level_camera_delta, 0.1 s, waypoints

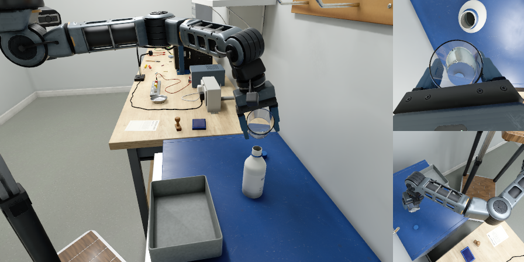R 166 320 559, 27 96 -2, -96 27 0, 71. Camera 484, -1 50 87, 100 3 0

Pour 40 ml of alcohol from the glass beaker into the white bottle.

R499502491500500500488
